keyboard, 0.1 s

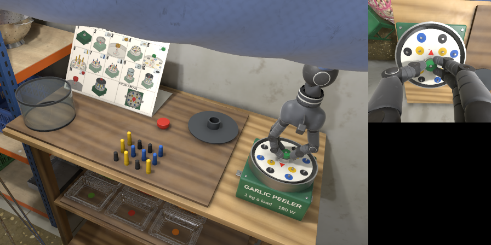R 341 595 632, 0 100 1, -90 -1 43, 14, tips 0 -19 175, 15 17 177, -15 19 177. Camera 752, 4 63 78, 100 -7 0

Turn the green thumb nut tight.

> s1 e3 x14
